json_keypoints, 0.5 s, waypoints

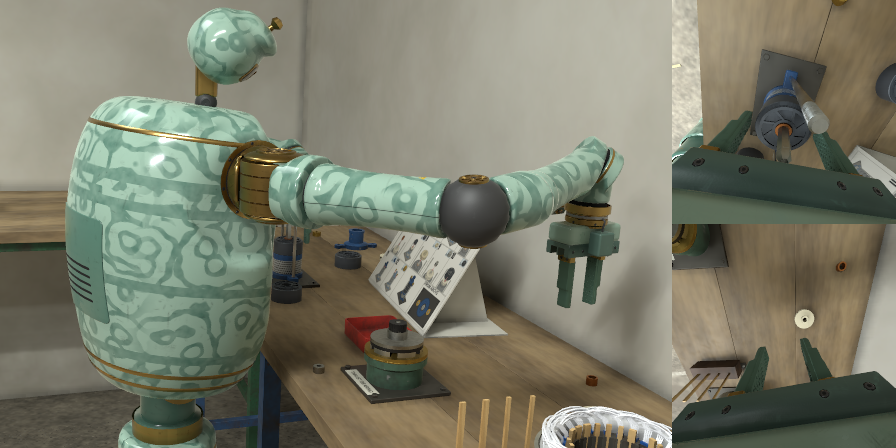R 474 -492 1061, 0 0 -100, 100 -9 0, 45. L 507 419 955, 0 0 -100, 97 -26 0, 86. Base. Camera -547 -1249 1412, 57 79 -20, 82 -57 5
{"right": {"points": [474.1, -491.7, 1180.8, 441.1, -489.2, 1061.0, 505.9, -494.8, 1060.7]}, "left": {"points": [506.8, 419.1, 1074.8, 558.0, 405.5, 954.9, 456.1, 433.1, 954.7]}, "base": [0.0, 0.0, 0.000]}

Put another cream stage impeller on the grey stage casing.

{"right": {"points": [508.6, -507.0, 1097.2, 475.9, -504.4, 977.3, 540.7, -510.9, 977.2]}, "left": {"points": [493.1, 430.8, 1171.1, 524.9, 422.5, 1051.1, 461.6, 439.8, 1051.1]}, "base": [0.0, 0.2, 0.000]}
